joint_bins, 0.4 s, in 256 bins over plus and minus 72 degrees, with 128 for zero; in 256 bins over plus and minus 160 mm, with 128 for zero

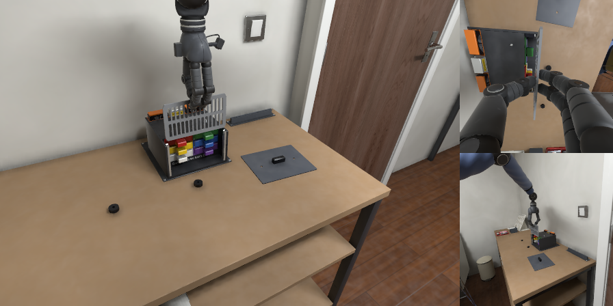R joints 113 15 -119 78 -73 29 -27, 883 -50 1034, -5 1 -100, -100 2 5, 0, tips 0 -11 175, 15 11 178, -15 11 178. Torso joints 691. Base. Camera 187 274 1388, 70 -44 -56, -51 -86 4

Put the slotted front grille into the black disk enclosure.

126 129 128 131 131 124 130 0 128 128 128 128 128 128 128 128 128 128 128 128 128
